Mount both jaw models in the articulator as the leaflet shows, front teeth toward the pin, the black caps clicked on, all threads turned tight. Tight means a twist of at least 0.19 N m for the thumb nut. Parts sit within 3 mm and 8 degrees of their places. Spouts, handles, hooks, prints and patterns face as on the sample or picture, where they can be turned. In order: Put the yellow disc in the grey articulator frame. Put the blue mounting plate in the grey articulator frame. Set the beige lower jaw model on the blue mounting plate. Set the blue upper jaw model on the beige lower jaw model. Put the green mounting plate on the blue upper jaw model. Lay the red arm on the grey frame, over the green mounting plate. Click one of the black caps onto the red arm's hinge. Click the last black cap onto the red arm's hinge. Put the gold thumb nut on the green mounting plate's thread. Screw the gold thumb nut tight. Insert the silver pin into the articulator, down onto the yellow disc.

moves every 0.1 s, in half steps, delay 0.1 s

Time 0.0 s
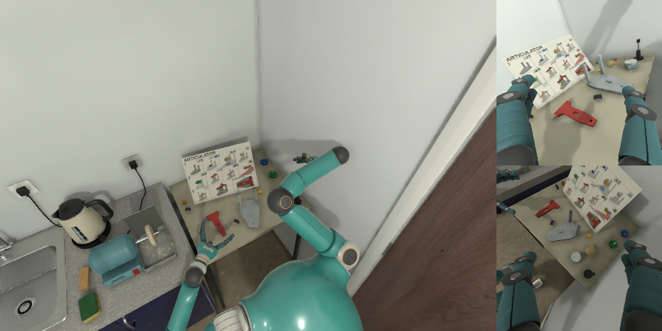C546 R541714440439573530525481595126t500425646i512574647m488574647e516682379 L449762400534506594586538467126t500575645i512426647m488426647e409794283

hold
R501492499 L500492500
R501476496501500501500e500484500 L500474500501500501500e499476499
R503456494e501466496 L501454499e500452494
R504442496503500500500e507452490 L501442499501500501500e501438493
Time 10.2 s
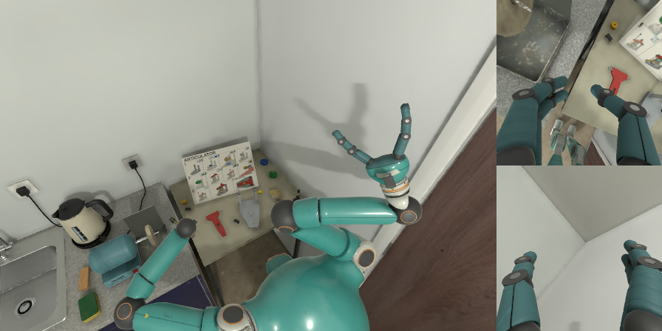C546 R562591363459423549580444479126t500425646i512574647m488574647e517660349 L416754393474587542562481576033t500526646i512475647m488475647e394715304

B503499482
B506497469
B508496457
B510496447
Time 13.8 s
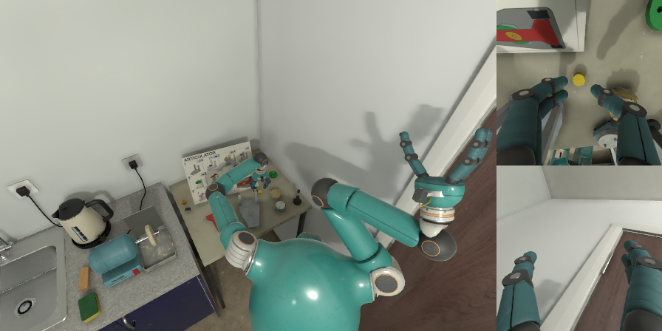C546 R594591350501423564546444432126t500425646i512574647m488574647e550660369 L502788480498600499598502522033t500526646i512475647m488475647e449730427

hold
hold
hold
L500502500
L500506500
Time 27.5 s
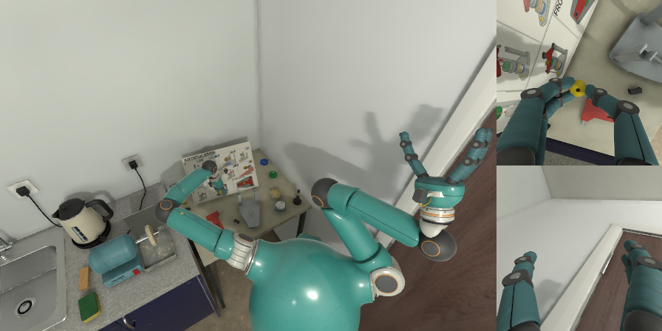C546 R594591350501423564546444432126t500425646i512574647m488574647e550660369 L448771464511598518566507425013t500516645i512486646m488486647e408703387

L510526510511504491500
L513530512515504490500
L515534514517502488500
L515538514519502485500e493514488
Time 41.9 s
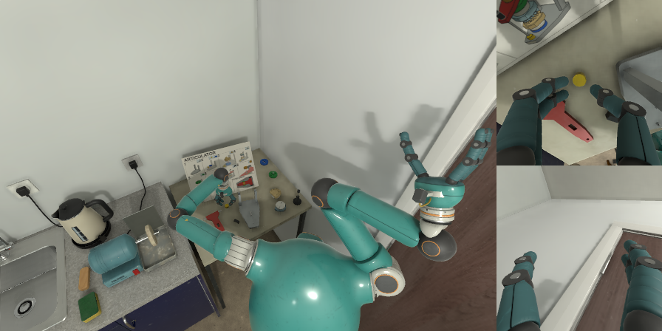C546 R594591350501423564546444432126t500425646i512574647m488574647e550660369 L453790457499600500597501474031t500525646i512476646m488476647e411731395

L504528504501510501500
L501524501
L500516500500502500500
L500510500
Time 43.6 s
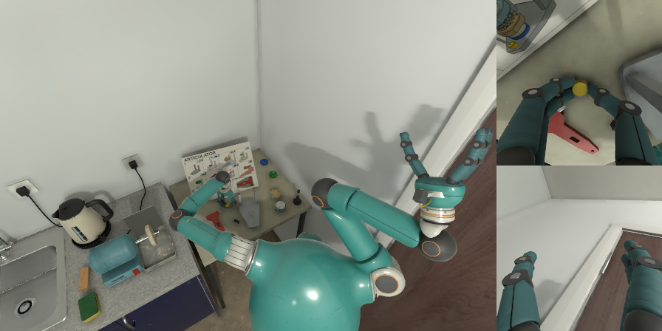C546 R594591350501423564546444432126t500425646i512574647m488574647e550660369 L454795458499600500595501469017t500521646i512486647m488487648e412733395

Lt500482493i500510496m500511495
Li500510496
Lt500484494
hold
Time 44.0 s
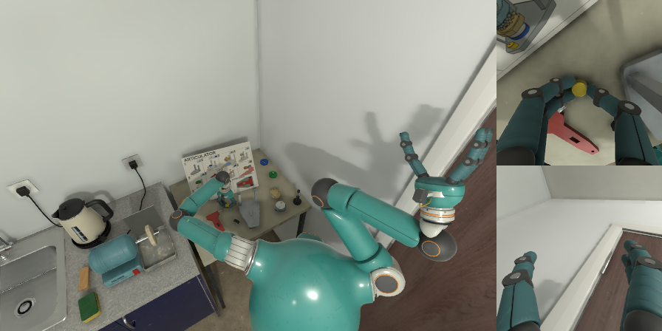C546 R594591350501423564546444432126t500425646i512574647m488574647e550660369 L454796458499600501595501469014t500518645i512487646m488487646e412733395

hold
L498496496
L501490490499496501500
L509480473500488500500
L518474451501478501500
L532474428501466501500
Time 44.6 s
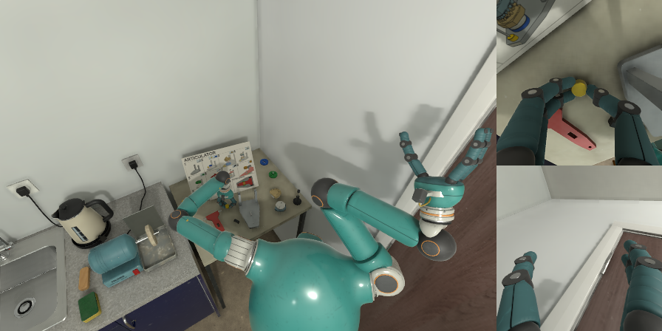C546 R593591350501423564546444432126t500425646i512574647m488574647e550660369 L455794455499600500596501473014t500518645i512486646m488487646e411732394

L547478412500454500500
L564484412500448500500
L578486420500446500500
L593488439499446499500
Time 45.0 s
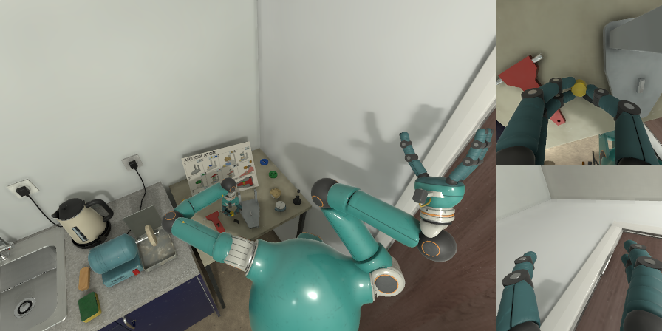C546 R593591349501423564546444432126t500425646i512574647m488574647e550660369 L466788435498600501600502508014t500518645i512486646m488487646e408728390

L598492454499448499500
L587498472500456500500
L570504484500468500500
L544508492499480499500e528518532
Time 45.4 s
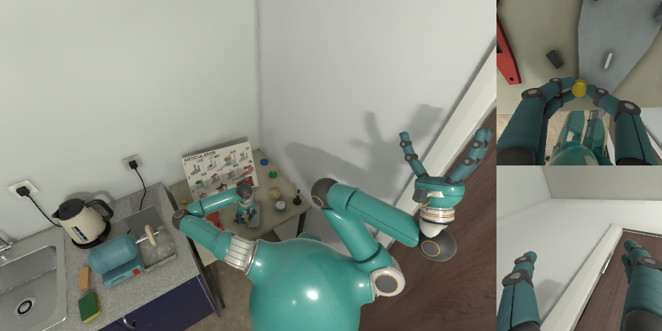C546 R594591350501423564546444432126t500425646i512574647m488574647e550660369 L483787427498600500592502538014t500518645i512486646m488487646e416737399

L520508497499490499500e510496515
hold
hold
L500502500
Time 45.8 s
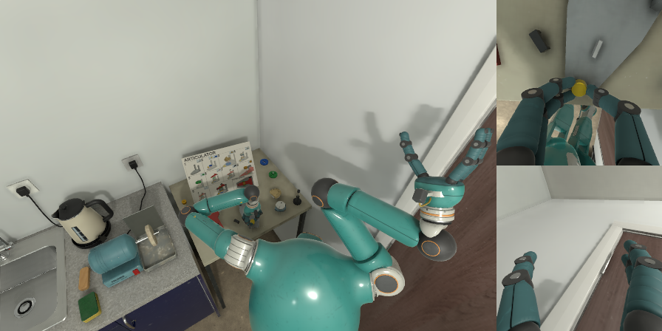C546 R593591349501423564546444432126t500425646i512574647m488574647e550660369 L489788426498600499588502547014t500518645i512486646m488487646e420739404

hold
hold
L501502501501500499500
L504506501
L504508501
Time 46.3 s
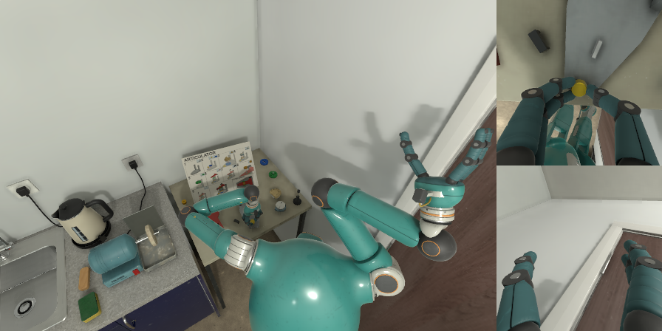C546 R594591350501423564546444432126t500425646i512574647m488574647e550660369 L490788426499600499588501547014t500518645i512486646m488487646e420739403

L504508501
L501510501
L500510500
L499510499
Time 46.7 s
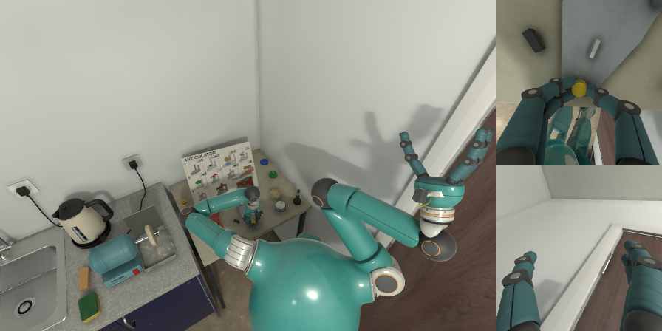C546 R594591350501423564546444432126t500425646i512574647m488574647e550660369 L490790426499600499588501547014t500518645i512486646m488487646e420740404

L500508500
L500506500
L500500500
Lt500486494i500512495m500512495
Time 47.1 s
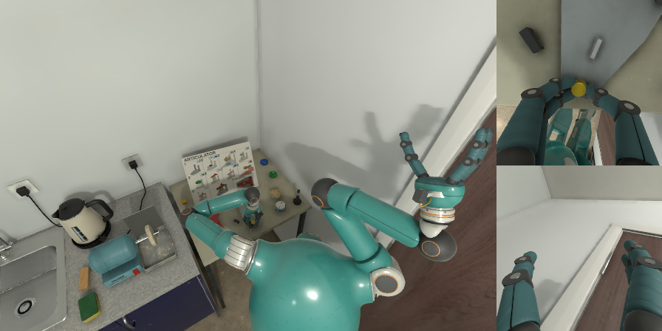C546 R594591349501423564546444432126t500425646i512574647m488574647e550660369 L490791426499600500588501547014t500517645i512486646m488487646e420741403

hold
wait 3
Lt500489496i500509497m500509497
Lt500496499i500503499m500503499
Lt500501500i500499500m500499500
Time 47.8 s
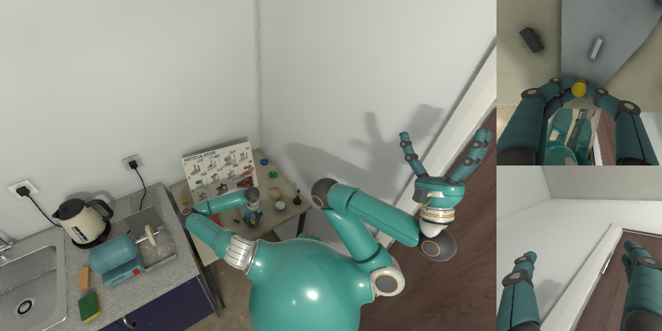C546 R594591350501423564546444432126t500425646i512574647m488574647e550660369 L490791426499600499588501547014t500518645i512486646m488487647e420741403

Lt500502500i500498500m500498500
Lt500503500i500497500m500497500
Lt500504500i500496500m500496500
Lt500509500i500491500m500489500
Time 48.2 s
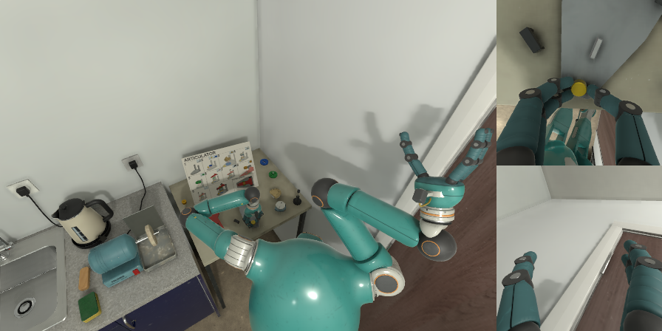C546 R594591350501423564546444432126t500425646i512574647m488574647e550660369 L490791426499600499588501547020t500520645i512483646m488483647e420741403

Lt500510500i500493500m500491500
Lt500509500m500494500
Lt500506500i500498500
Lt500500501
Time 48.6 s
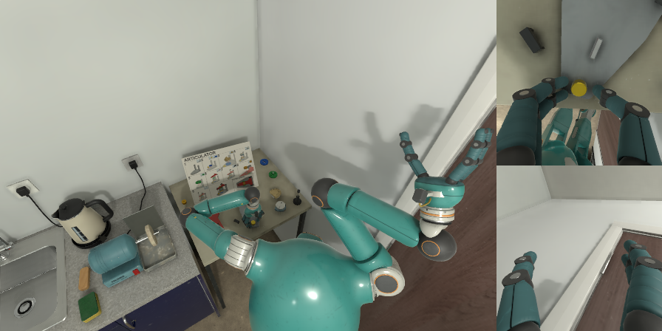C546 R594591350501423564546444432126t500425646i512574647m488574647e550660369 L490791426499600499588501547036t500530645i512476646m488475647e420741403

Lt500496499i500503499m500503499
Lt500489498i500508498m500508498
Lt500483495i500512496m500512496
Li500509497
Lt500505502i500493502m500493502
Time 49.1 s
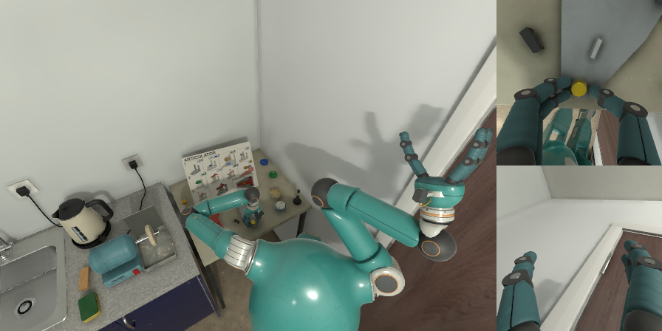C546 R594591350501423564546444432126t500425646i512574647m488574647e550660369 L490791426499600499588501547017t500519642i512484644m488484644e420741403

Lt500510504i500490503m500490503e495470506
Lt500511504i500489503m500489503e490442510
Lt500506502i500496501m500496501e493432510
L501500501501500499500m500499500e496438510
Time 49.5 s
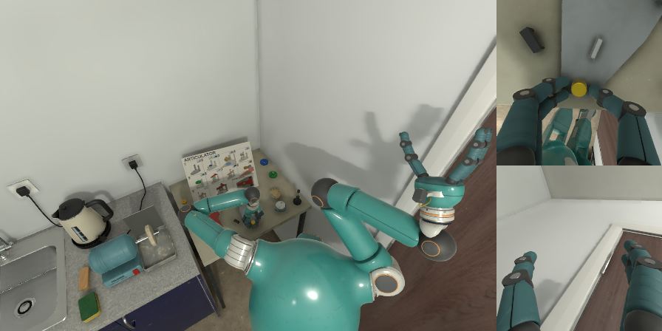C546 R593591350501423564546444432126t500425646i512574647m488574647e550660369 L490791426499600500588501547033t500525645i512475647m488475647e419731405

Le502444510
L500502500t500500499i500501500e505446510
Le506446508
Lt500499500e510450510
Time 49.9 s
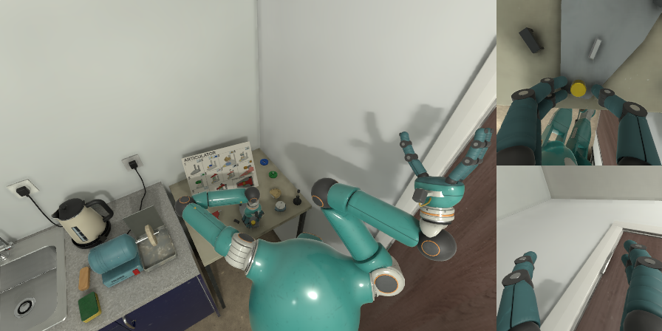C546 R594591350501423564546444432126t500425646i512574647m488574647e550660369 L490791426499600500588501547035t500527646i512475647m488475647e419719407

Le509454508
Le510458507
Lt500499500e510458507
Le514458508
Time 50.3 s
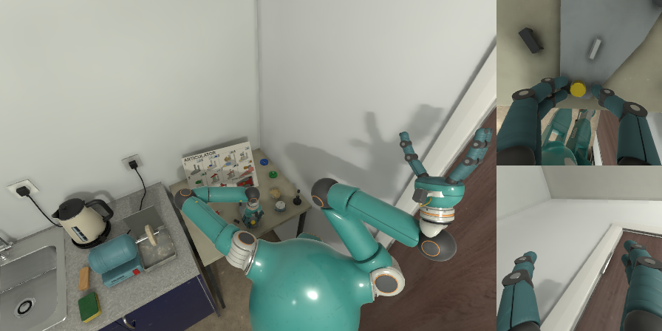C546 R594591350501423564546444432126t500425646i512574647m488574647e550660369 L490791426499600500588501547034t500527646i512475647m488475647e421712408

L501502499e514460508
Le517462508
Le517462508
Le516462507
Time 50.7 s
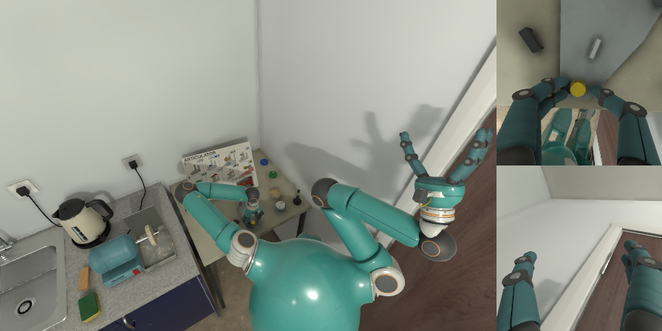C546 R594591349501423564546444432126t500425646i512574647m488574647e550660369 L490791426499600500588501547034t500526645i512475647m488475647e425701410

Le519462506
Le523460508
Lm500501500e527458509
L501502499e530456509
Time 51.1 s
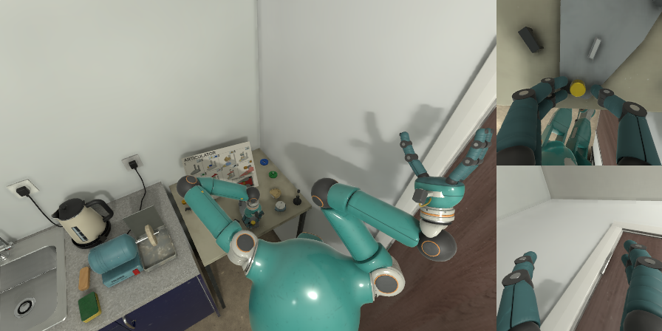C546 R594591350501423564546444432126t500425646i512574647m488574647e550660369 L490791426499600500588501547034t500526645i512475647m488475647e428695411

Le533456509
Le536458509
Le541454509
L501502499e547452508
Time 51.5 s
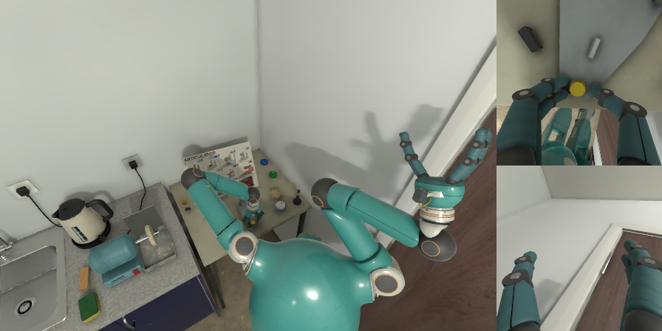C546 R594591350501423564546444432126t500425646i512574647m488574647e550660369 L490791426499600500588501547033t500526645i512475647m488475647e434685413

Le553450508
L500502500e541462506
Le521484504
hold
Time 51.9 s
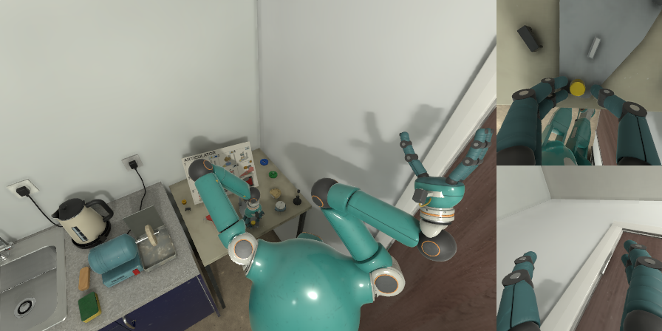C546 R594591350501423564546444432126t500425646i512574647m488574647e550660369 L490791426499600501588501547033t500526645i512475647m488475647e444675414

Lt500501500
hold
Lm500499500
L501498499
L501490499e484506493
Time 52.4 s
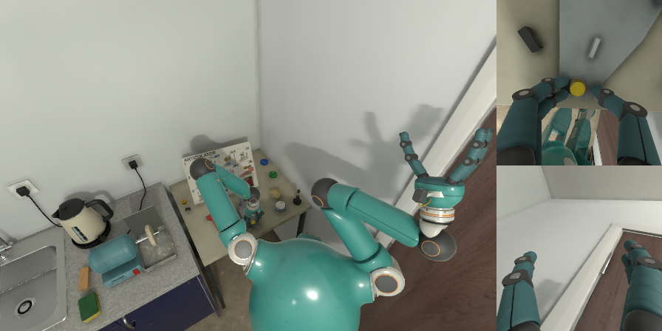C546 R594591350501423564546444432126t500425646i512574647m488574647e550660369 L490791426499600500588501547033t500526645i512475647m488476647e445675414

L507482498499494499500e478508491
L511478494499484499500t500502500i500498500m500498500e480508492
L522478491500470500500t500510500i500490500m500490500e487508499
L535480486500456500500t500514500i500485500m500486500e497514509
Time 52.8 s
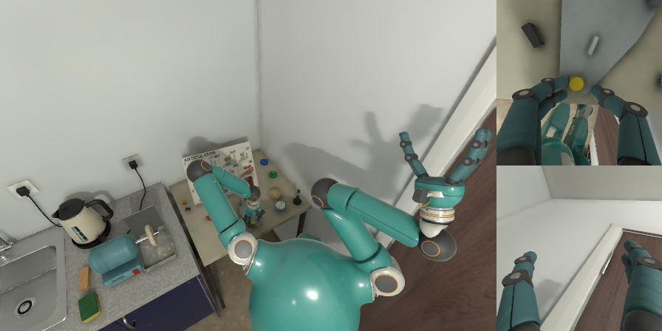C546 R593591350501423564546444432126t500425646i512574647m488574647e550660369 L491788425499600500586501552035t500527645i512475647m488475647e441676412

Re500500503 L548486481500444500500t500512500e506524520
L555490480500436500500e519526526
L557494477500430500500e536510529
L557500474499428499500m500498500
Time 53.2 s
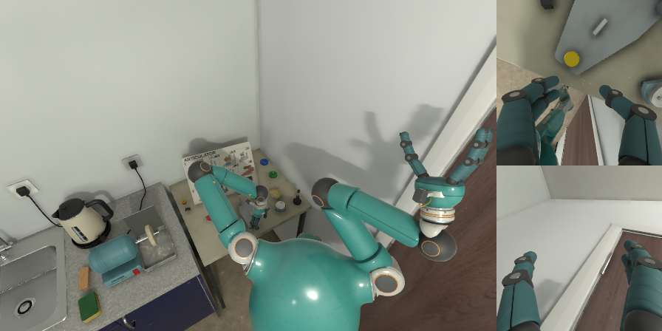C546 R593591349501423564546444431126t500425646i512574647m488574647e550660369 L501784422499600500560501580061t500540645i512461647m488462647e442680415

L559498475499428499500
L560496477500426500500
L559496478500428500500e566490521
L557496477499430499500e563488515
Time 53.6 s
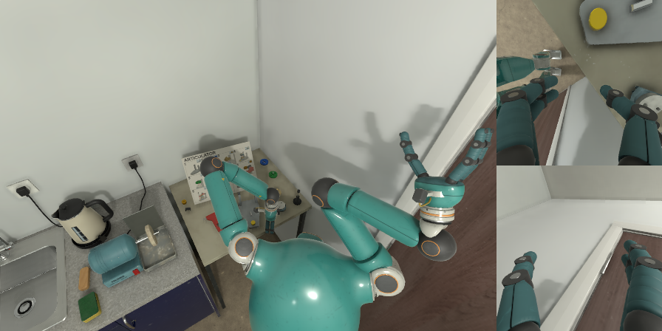C546 R593591350501423564546444432126t500425646i512574647m488574647e550660369 L515784416499600499504501600063t500541645i512460647m488460647e458679422

L550498479499436499500e556490511
L543498483501446499500
L528500488500462500500
L517498494500476500500
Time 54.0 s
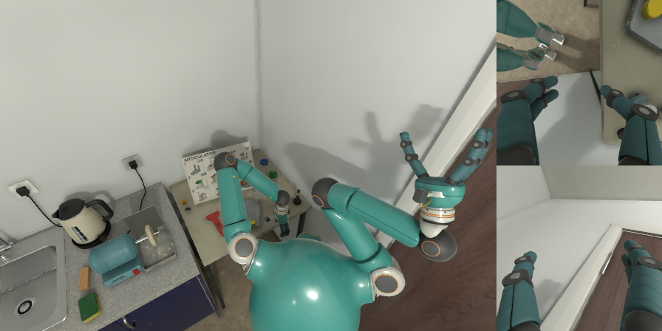C546 R594591350501423564546444432126t500425646i512574647m488574647e550660369 L524784412500600499465501594063t500541645i512460647m488460647e467678424

L508498497
hold
L500500500499500499500
hold
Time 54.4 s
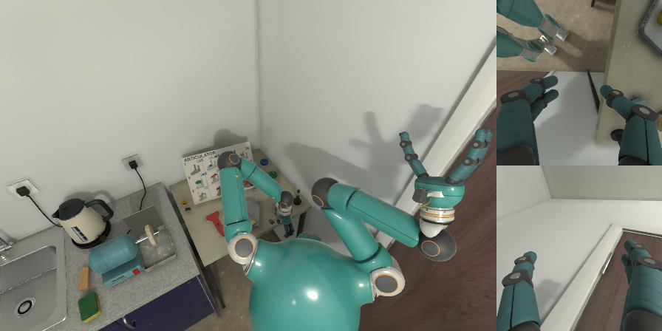C546 R594591350501423564546444432126t500425646i512574647m488574647e550660369 L527783411500600499455501589063t500541645i512460647m488460647e470678424

hold
B502501495
B506503484
B511506469
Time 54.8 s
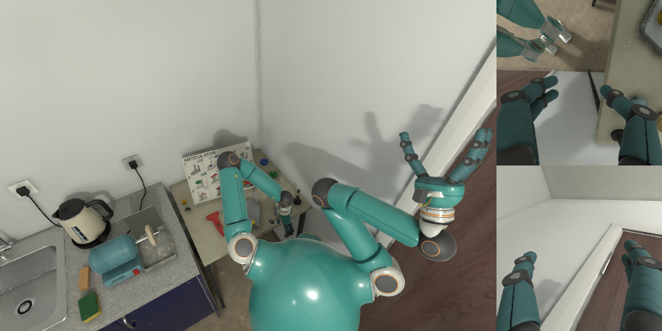C546 R594591349501423564546444431126t500425646i512574647m488574647e550660369 L527783411501600498455502590063t500541645i512460647m488460647e469678425

B516508454
B521510442
B524511434
B526512429
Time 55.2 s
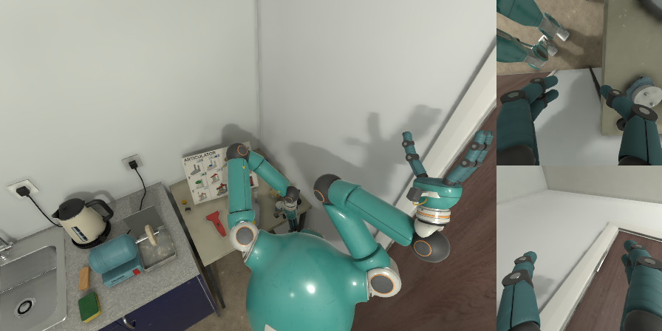C546 R594591349510423563535444425126t500425646i512574647m488574647e555660376 L537783420500600498469502595063t500541645i512460647m488460647e485678445

B527513427
B526512428
B525511433
B522510441
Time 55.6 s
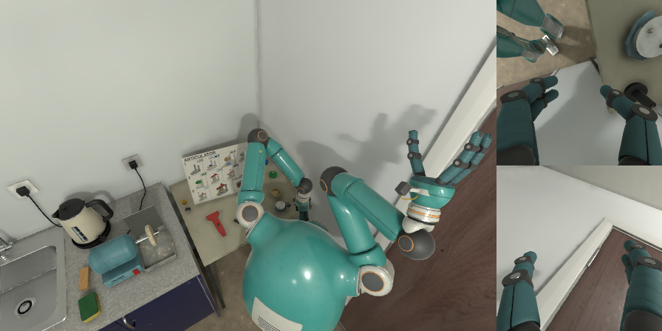C546 R594591349522423560521444420126t500425646i512574647m488574647e561660382 L552783429500600498488502599063t500541645i512460647m488460647e503678461

B517508452
B512506464
B507504479
hold
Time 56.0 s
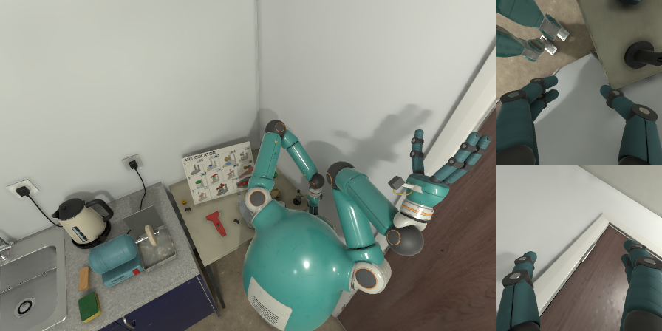C546 R595591349531423556508444418126t500425646i512574647m488574647e566660386 L566783434500600498503502600063t500541645i512460647m488460647e521678473

hold
hold
hold
hold
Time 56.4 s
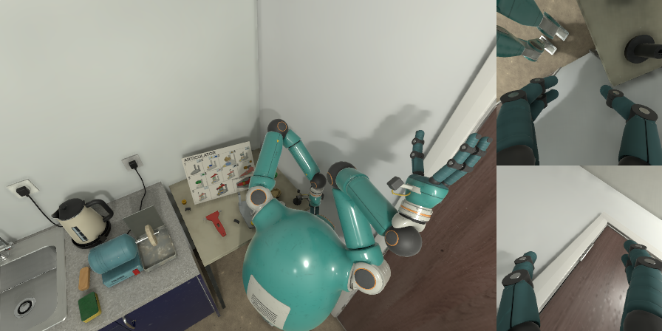C546 R595591348532423555507444418126t500425646i512574647m488574647e567660386 L566783434500600498504502600063t500541645i512460647m488460647e523678474

L500492500
L500482500
L500466500
L500452500
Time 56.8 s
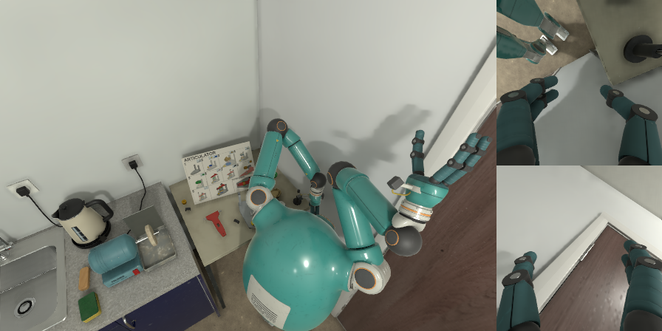C546 R595591348532423556507444418126t500425646i512574647m488574647e567660386 L566781434500600498504502600063t500541645i512460647m488460647e520676474

L499440501
L493434507
L482444522
L469462536
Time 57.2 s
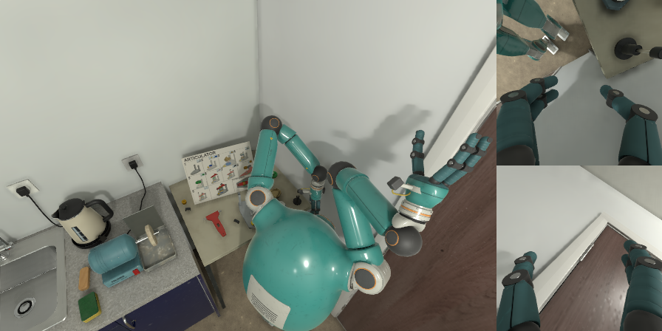C546 R595591348532423555507444418126t500425646i512574647m488574647e567660386 L566769435500600498504502600063t500541645i512460647m488460647e514671473

L452486557e417506513
L439502574e400520513
L429514587e390534512
L427520593e387540507
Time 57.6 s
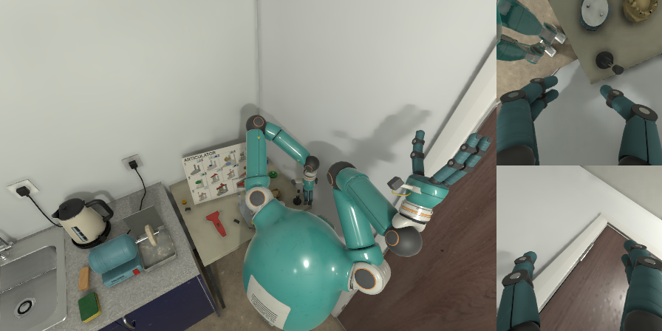C546 R595591348532423556507444418126t500425646i512574647m488574647e567660386 L555765449500600498504502600063t500541645i512460647m488460647e489674476

L428522597e398542498
L432522598e408536490
L437524600e425540490
L441522601e435544491
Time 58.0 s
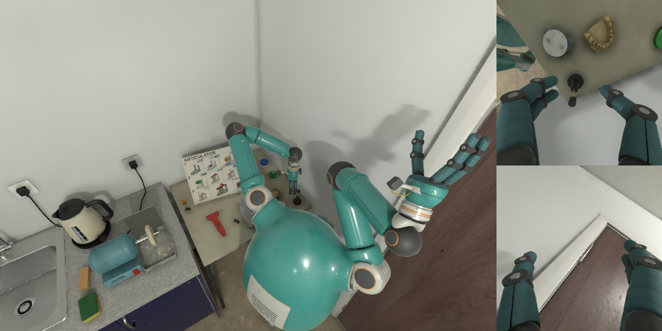C546 R595591348532423556507444418126t500425646i512574647m488574647e567660386 L540770469500600498504502600063t500541645i512460647m488460647e469683474

L445520602
L448520605
L451522608
L455522609
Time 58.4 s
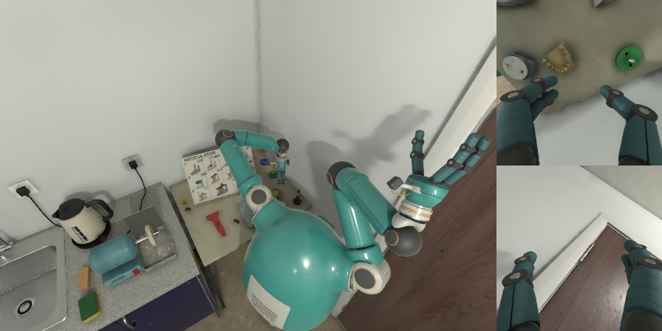C546 R595591348532423556507444418126t500425646i512574647m488574647e567660386 L528774492500600498504502600063t500541645i512460647m488460647e461690473

L460522610
L464522612
L468520613e537506521
L470520614e550510525
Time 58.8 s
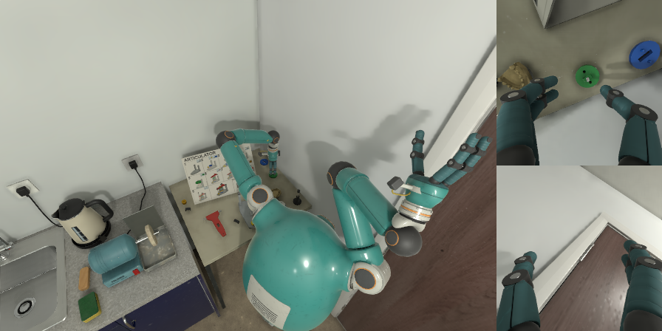C546 R595591348532423556507444418126t500425646i512574647m488574647e567660386 L521779513500600498504502600063t500541645i512460647m488460647e463692475

L474522610
L478528600
L484526581
L489524558
